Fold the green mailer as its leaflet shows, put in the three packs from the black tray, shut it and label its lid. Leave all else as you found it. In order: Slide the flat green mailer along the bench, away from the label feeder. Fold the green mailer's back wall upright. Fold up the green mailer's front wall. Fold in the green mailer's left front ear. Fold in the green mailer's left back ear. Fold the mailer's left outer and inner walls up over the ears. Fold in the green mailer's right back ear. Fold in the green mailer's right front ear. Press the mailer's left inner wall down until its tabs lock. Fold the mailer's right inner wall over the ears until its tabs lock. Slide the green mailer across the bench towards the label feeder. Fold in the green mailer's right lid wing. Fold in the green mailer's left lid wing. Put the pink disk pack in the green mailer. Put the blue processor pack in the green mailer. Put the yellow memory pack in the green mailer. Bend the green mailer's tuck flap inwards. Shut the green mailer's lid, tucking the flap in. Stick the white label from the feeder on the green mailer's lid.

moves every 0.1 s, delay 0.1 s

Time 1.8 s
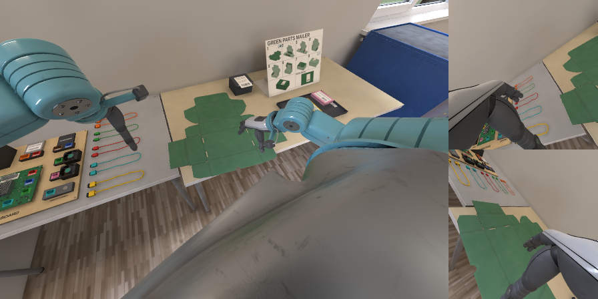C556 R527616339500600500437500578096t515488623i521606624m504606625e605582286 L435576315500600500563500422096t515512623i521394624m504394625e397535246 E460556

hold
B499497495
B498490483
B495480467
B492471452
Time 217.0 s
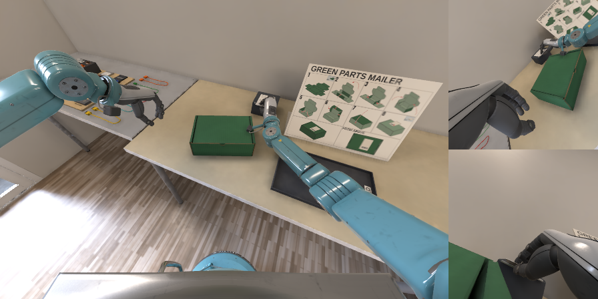C552 R547609404492552585527419552000t515538624i521552625m504556626e569590284 L444582346505600508450509414021t515472624i521436625m504435625e379552273 E500552

Rt501511496i499493497m500495498
hold
hold
R507507497
R507500499
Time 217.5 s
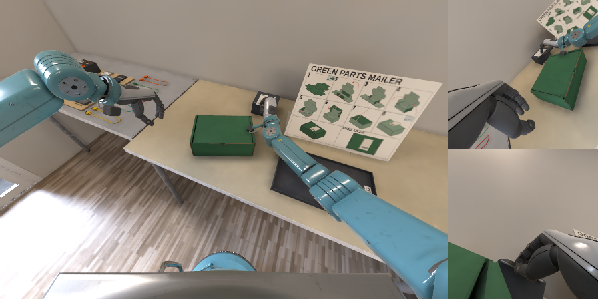C552 R547609404492552585526419552000t515540624i521552625m504556626e569590285 L444581346505600508450509414021t515472624i521436625m504435625e379552273 E500552

R508490501
R509478502
R508469503m501499499
R506465502t498508498i500494498
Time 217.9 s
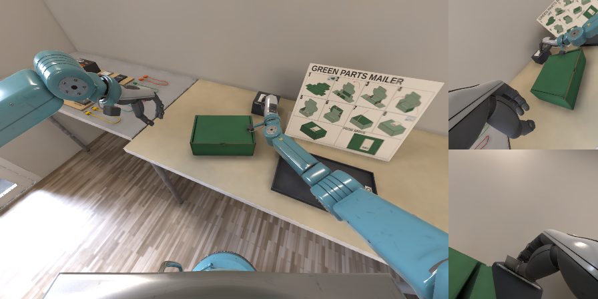C552 R549603404498549587522415548000t517541624i521552625m504553624e571589284 L444582346505600507450509414021t515472624i521436625m504435625e379552273 E500552

R503466502t498506498
R501468503t498505498i500495498m500499500e507495503
R501470503e507494504
R500481501501500499500
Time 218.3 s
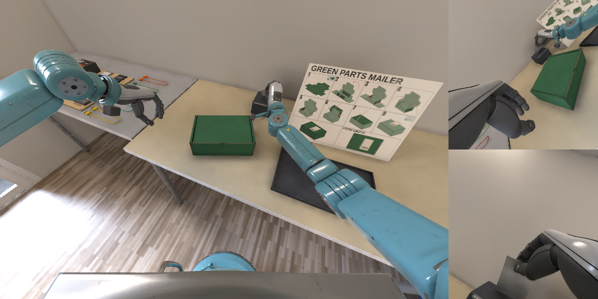C552 R550589406499547588521414546000t516541624i521551625m505554625e574587285 L444581346505600507450509414021t515472624i521436625m504435625e379552273 E500552

R500493500
hold
hold
hold
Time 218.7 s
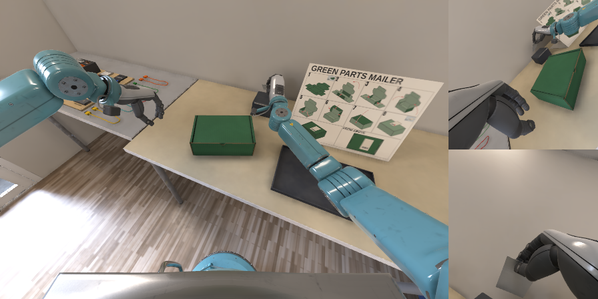C552 R550586406500546589520413545000t516540624i521551625m504554625e574587285 L444581346505600507450509414021t515472624i521436625m504435625e379552273 E500552

hold
R501501500
hold
hold
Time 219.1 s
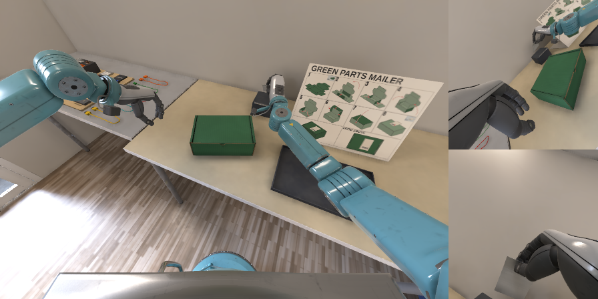C552 R551586406500546589520413545000t516540624i521551625m504554625e574587285 L444581346505600507450509414021t515472624i521436625m504435625e379552273 E500552

hold
R482495486500496501500
R464490471500492501500
R456488463500491500500
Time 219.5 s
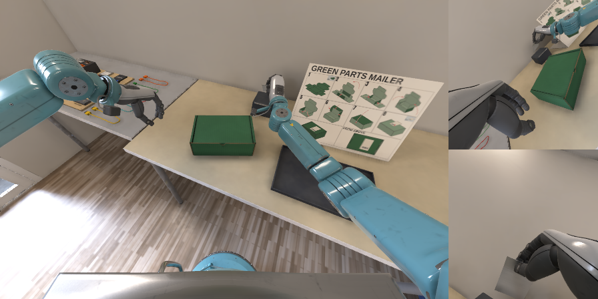C552 R545585402496546589519413546000t515540624i521551625m504554625e575590282 L444582346505600507450509414021t515472624i521436625m504435625e379552273 E500552

R456488463500491499500t500507498e507510487
R458491463500490500500t500508497i499495498e507508489
R459495461500490500500t500509497i499494498e505509488 L502501502t500498500i500502500m500502500
R457500455500489500500e502512485 L514503509498499501500t500496500i500504500m500504500
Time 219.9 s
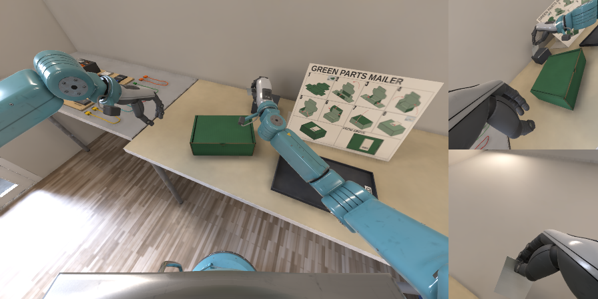C552 R527580386484546587513413548000t515541624i521551625m504554625e577595277 L444582346505600507450509414021t515472624i521436625m504435625e379552273 E500552

R456502450500489500500t500506498i500495498e501513482 L529505520496498502500t500498500i500501500m500501500
R457506448500489500500m500499500e499514481 L550509533494498504500t500495499i500502499m500501500
R460508450500489500500t500507498i500495498e498514481 L565512540492497505500t500499500i500501500m500502500
R471510463500491500500t500508497i499494498m500498499e498511484 L570514537491496505500t500497500i500502500m500501500
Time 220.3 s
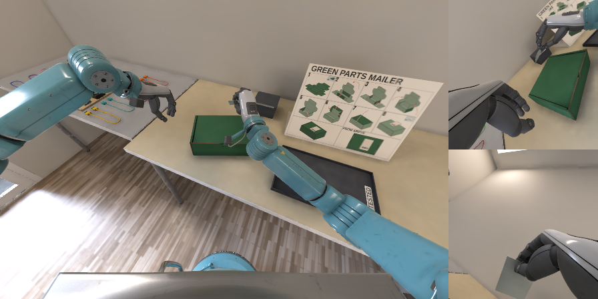C552 R507582365470546584505413550000t515541624i521551625m504554625e577601269 L460585356501600500452501412014t515467624i521439625m504438625e399554292 E500552

R482512477500495500500t500509497e498508488 L568514530492495505500t501491498i499506499m500503499
R491517489500497500500t500507498i499495498 L559515520494494504500t500500501i500500501m500501500
R497522496t500506498m500499500 L550516513495494503500t500498500i500501500m500502500
R500524498 L544518511496493502500t499505501i500497501m500499501
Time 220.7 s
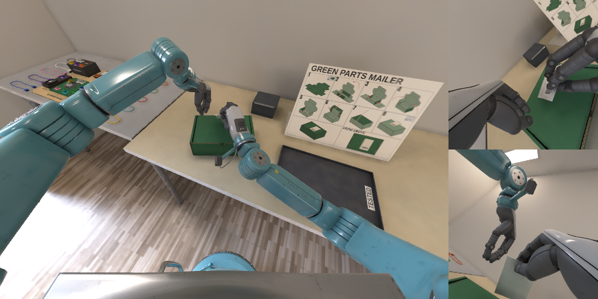C552 R500588356465546581501413550000t515541624i521551625m504554625e576604264 L486591367495599488460487409008t516464624i521441625m504440625e428552304 E500552

R500524497 L539518510498493501500
R500523496i500496498 L524512506499495501500
R500522495 Lt500501500
R500521495
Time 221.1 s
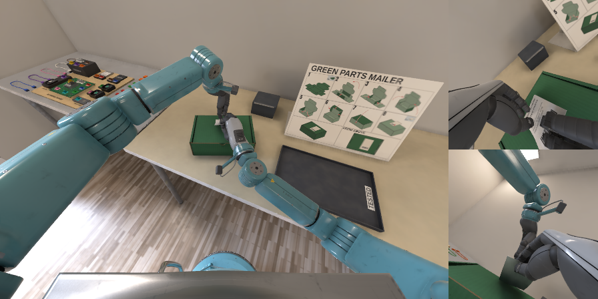C552 R500598354464546581501413550000t515541624i521552625m504554626e574607258 L499597370494598483468482407013t515467624i521439626m504439625e442552305 E500552

R500518496e499502494
R500510498e500500498
hold
R500501500
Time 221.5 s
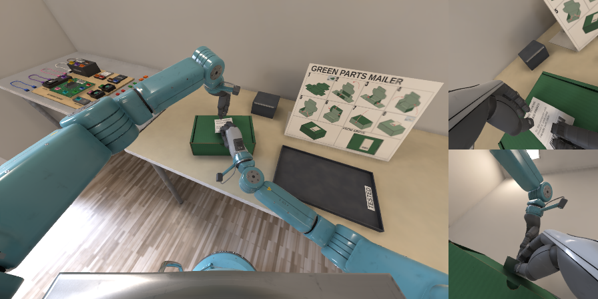C552 R500604353464546581501413550000t515541624i521552625m504554626e574607256 L499597370494598484468482407013t515467624i521439626m504439625e442552305 E500552

hold
hold
hold
L500500501
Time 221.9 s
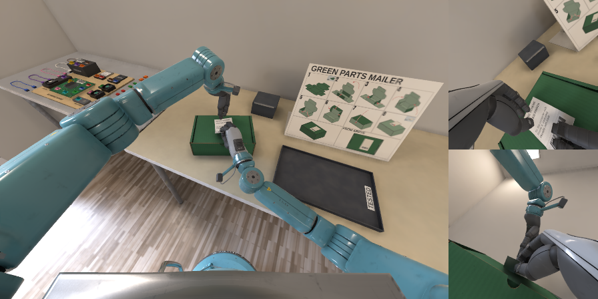C552 R500604353464546581501413550000t515541624i521552625m504554626e574607256 L499597370494598484467483407013t515467624i521439626m504439625e442552305 E500552

R500499500 L500499502
hold
hold
hold
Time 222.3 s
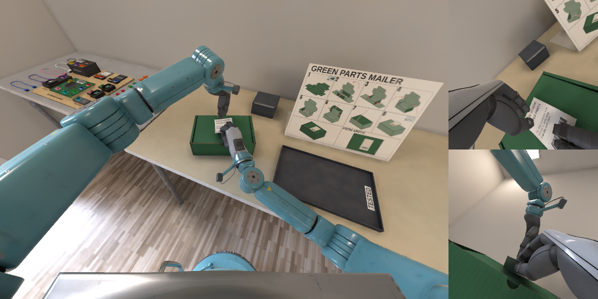C552 R500604353464546581501413550000t515541624i521552625m504554626e574607256 L499597370494598484467483407013t515467624i521439626m504439625e442552305 E500552

R496500500500505500500
R492500499500509500500 L500503499
R491500498500508500500 L500515499
R494500498500506500500t500504499i500496499 L500527500
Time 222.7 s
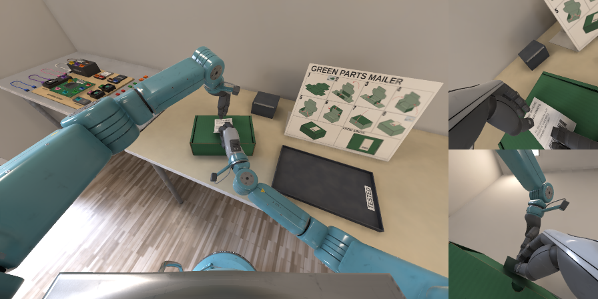C552 R498604353472546584506413550000t515541624i521552625m504554626e568609255 L499599370494598484468483407013t515467624i521439626m504439625e442553305 E500552

R498500499t500501500i500499500m500499500 L500529501
R499499500t500499500i500501500m500501500 L500523500
R500498500t500499500m500502500 L500512500
R500498501t500498500i500502500m500503500 L499510498499500500500i501497501
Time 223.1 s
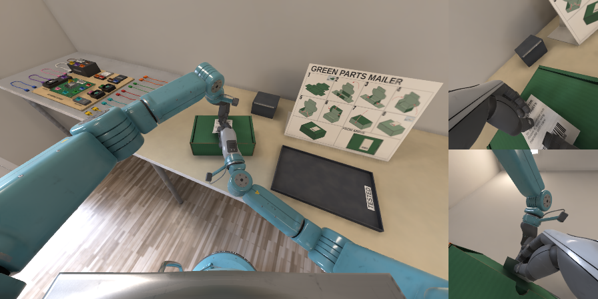C552 R497603353474546585507413549000t515540624i521553625m504555626e566609256 L500606371494599485467484407010t515467624i520443624m504441625e443557304 E500552

Rt500497500i500503500m500503500 Li501496501
R500500501t500494500i500507500m500506500 Li501495501m500497501
R500500500t500491500i500508500m500506500 Li501494502
R500500498t500491500 L499509498i501493502m500496502
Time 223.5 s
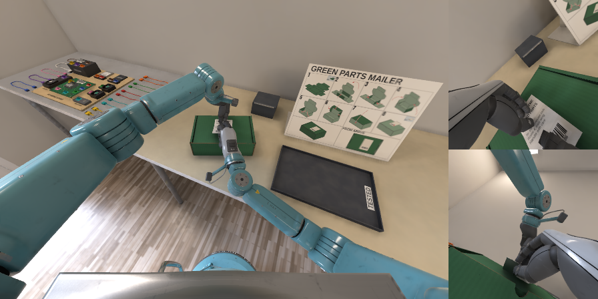C552 R497603353474546585507413549011t515533624i521559625m504561626e566609255 L499606371495599485467484407010t515467624i521443624m504441624e443557304 E500552

R500500496t500493500 Li501493503
R500500494 Li501492503
R499500492 Li501490503m499495503
R499500491 Lm499494503
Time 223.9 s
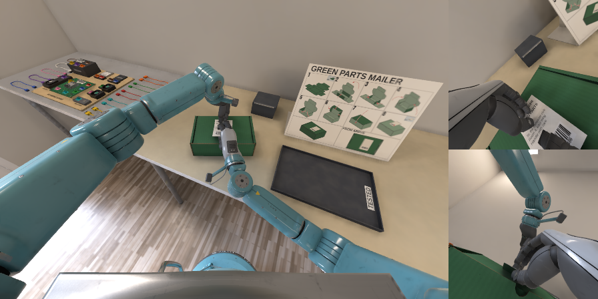C552 R498603351474546585507413549020t514527624i521562625m504563626e566610254 L500606371495599485467484407008t515467624i521445624m504442624e443557304 E500552

R499499489t501500500 Li501487504m499493503
R498499486t503501500 Li501486504m499492504
R498499483 Li501484504m500491504
R498499484t503502500 Li500484504m500491504
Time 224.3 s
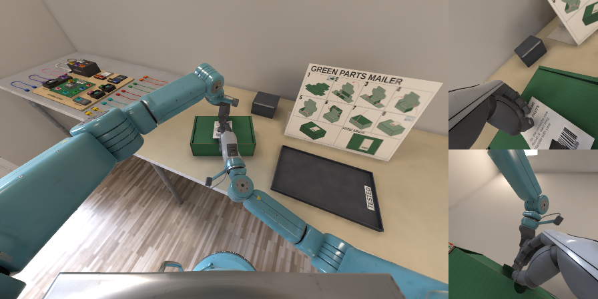C552 R497603346474546585507413549020t515528624i521562625m504563626e567611251 L500606371495599485467484407010t515467624i521442624m504441625e443557304 E500552

R500500492t500503500 Li500485504
Lm500492503
Lm500493503
R500501501 Li501486503
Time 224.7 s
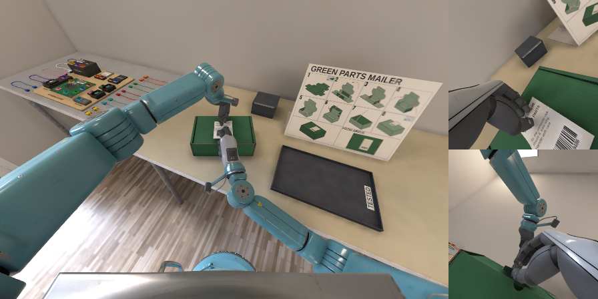C552 R497603344474546585507413549017t515531624i521562625m504563626e568611250 L500606371495599485467484407012t515467624i521441626m504439626e442557304 E500552

hold
Li501485502
Lm500494502
R500500501
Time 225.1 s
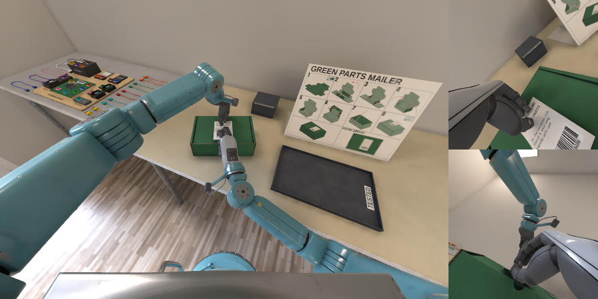C552 R497603344474546585507413549017t515531624i521562625m504563626e568611249 L500606371495599485467484407012t515467624i521440625m504439625e442557304 E500552

R500500499
R500501497e502500500 Lm500495503
R500501496 Li501485503
R500500497
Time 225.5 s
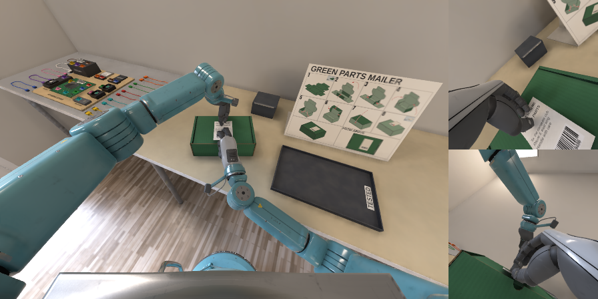C552 R497602342474546585507413549017t515531624i521562625m504563626e568611249 L500606371495599485467484407013t515467624i521440625m504439625e442557304 E500552

R500501497 Lm499495503
R500501498
hold
hold
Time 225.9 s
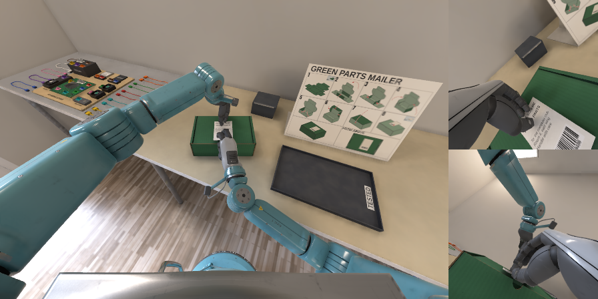C552 R497602341474546585507413549017t515531624i521562625m504563626e569611248 L500606371495599485467484407013t515467624i521439625m504439626e442557304 E500552

hold
hold
R500501502 Lm500495502
R500502503
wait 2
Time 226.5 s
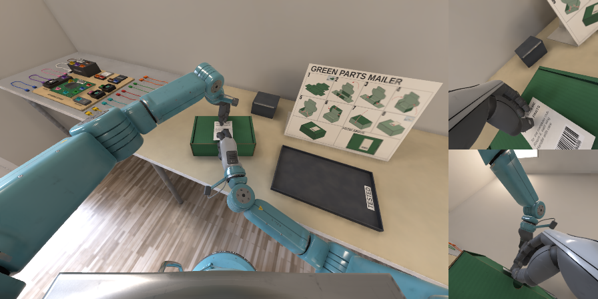C552 R497603341474546585507413549017t515531624i521562625m504563626e569611248 L500606371495599485467484407013t515467624i521439625m504439625e442557304 E500552

R530496511494495501500e532493506 Li501486503
R557491520488491501500e564482514
R556490522487491501500e564475519 Li501486503m500496502
R538495521488494501500
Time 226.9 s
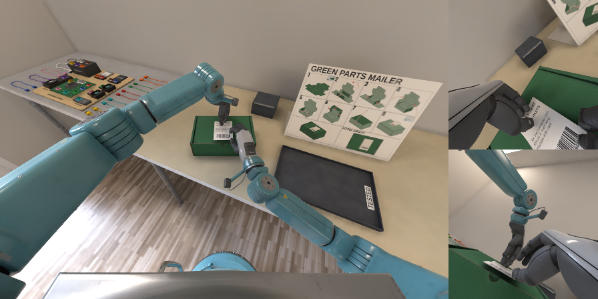C552 R514600347466556575503420561017t515531624i521562625m504563626e587605253 L499606371495599485467484407013t515467624i521440625m504439626e442557304 E500552

R521502520490497500500 L498510499
R512509519492499500500 L499509499498498501500
R506517517493500500500 L499507499m499497501
R503521514495500500500 L499506498499498501500
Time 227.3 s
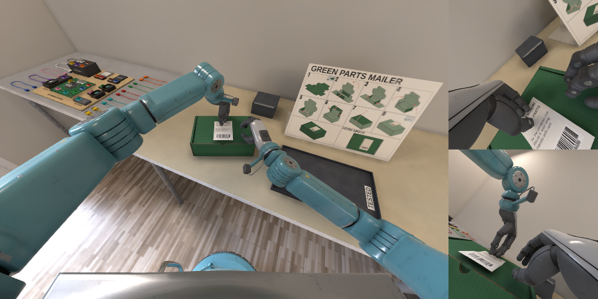C552 R520603354464565567501429570017t515531624i521562625m504563626e594599259 L500605370495599484468484407014t515467624i521438626m504437626e442557304 E500552

R501515508497500500500 Li501487502
Li501488502m500500501
R501506502t498494502 L500507498i501490502m500501500
Rt497492502 L500507495e496500500
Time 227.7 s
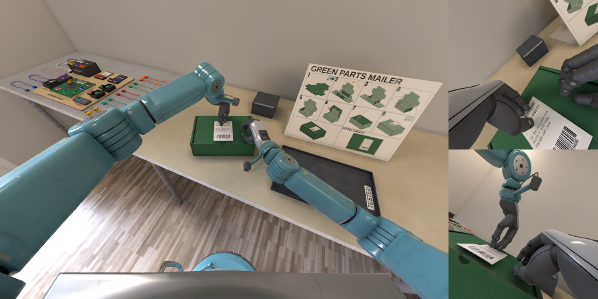C552 R521606355463566565501430572010t517537623i521562625m504563626e593599259 L499605370495599485469484406016t515467624i521436627m504437627e441557304 E500552

Rt497490502 L500508490i501492501m501502499
Rt497489502 L500509485i501494501
Rt496488502 L501509479i501498500m500502499
Rt496488503 L501510475i501504499
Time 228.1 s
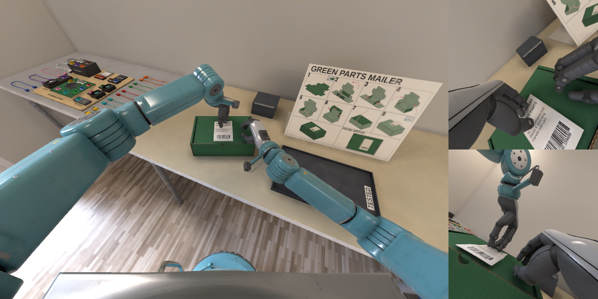C552 R521606355463566565501430572011t517536623i521562625m504563626e594599259 L499605365496599486470486406019t515467624i521427628m504439626e437558304 E500552

Rt496487503 L500511474i501507499
Rt495486503 L499510473i500508499
R501507502t495485503 L499510471i500510498
L499511470i500512498
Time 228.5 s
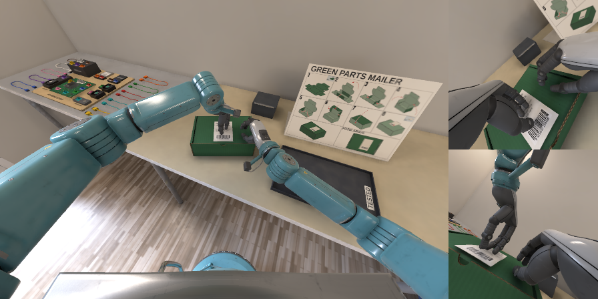C552 R520606355463566565501430571012t517535624i521562625m504563626e593599259 L500605354496599487470486406016t515467624i522432627m504439625e430561302 E500552

Rt494484502 L499510473i499510498
Rt494483502 L499507478i499506499
Rt494482502 L500506486
L500505494
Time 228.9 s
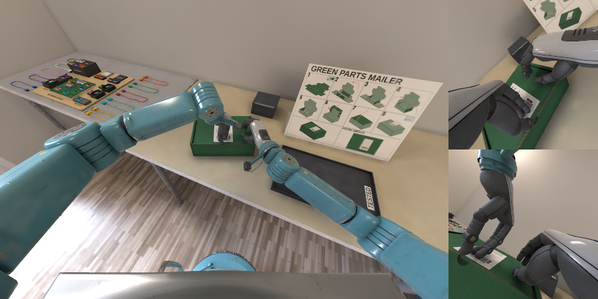C552 R521605355463566565501430571013t516534624i521562625m504563626e594599259 L500607346495599485470485406010t515467624i521443625m504440625e427564301 E500552

Rt494482502 L499504498i500499500
Rt493481502 Li501498500
R502505501t493477502i500504500m500503499 L499500499t500503500i501494500m501495501e499496502
R505487502496501500500t493470501i500509500m500509500 L498481500t500509500i501487500m501488501e497487504
R510468502493500500500t493462499i500514500m500514500 L493460501501501500500t500514500i500483500m501483500e493479505
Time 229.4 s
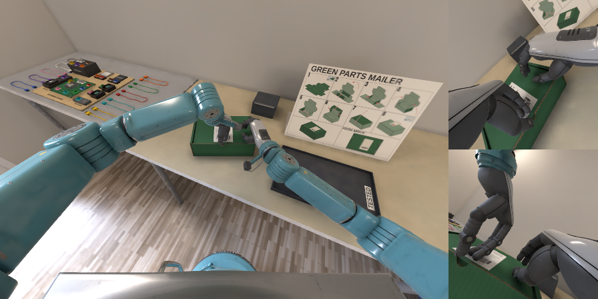C552 R521604355463566565501430572019t516531624i521565625m504565625e595598261 L499606344495599484470483406015t515469624i522440624m504438625e427561301 E500552

R523464501492500499500t495462495i500516500m500516500 L479454501505502498500t500516500i499482501m500483500
R537471500492500499500t502493499i500512500e538463508 L461462501508504496500t500514500i499486501m499488500
R554481501492500500500t505511501m500506500e548458494 L443470504512505495500
R563488501492500500500t505517502i500502500 L434475504515506494500i500497500
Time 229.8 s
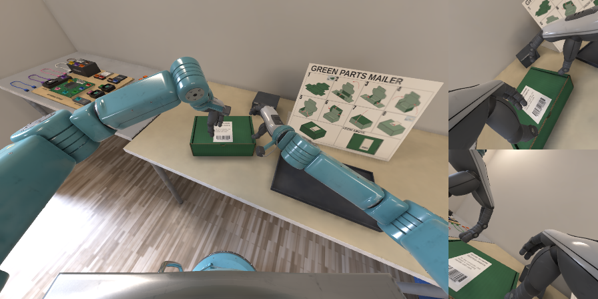C552 R533591355464574557501439579070t511496623i521582625m504582625e611583264 L487588346498600493465493407053t515486624i521419625m504418625e410555298 E500552

R543494500 L431483503516507494500
R516498500t501505500 L436489503514506495500
L459495503508503497500
L485499501503501499500
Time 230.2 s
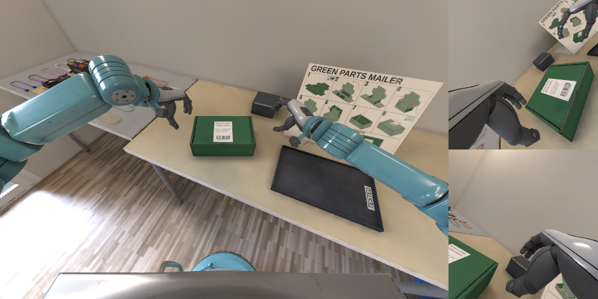C552 R548589355464577553501444583057t515510624i521583625m504583625e619575260 L461581348507599515458516411057t515489624i521417625m504417625e386555281 E500552

hold
hold
hold
hold
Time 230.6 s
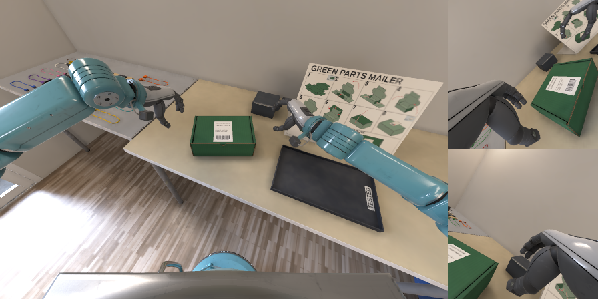C552 R548589355464577553501444583057t515511624i521583625m504583625e618575260 L459581348507598516457518411057t515489624i521417625m504417625e385555280 E500552

L500501501
R499500499
hold
hold
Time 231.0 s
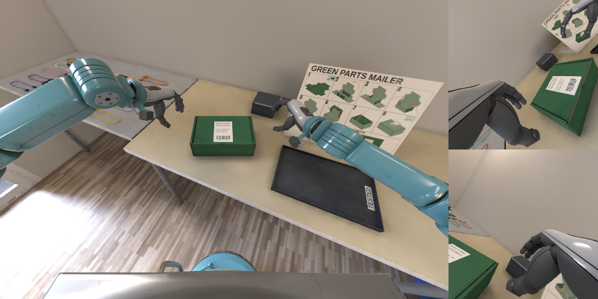C552 R547589355464577553501444583057t515511624i521583625m504583625e618575260 L459581348507598516457518411057t515489624i521417625m504417625e386555280 E500552

hold
hold
hold
hold
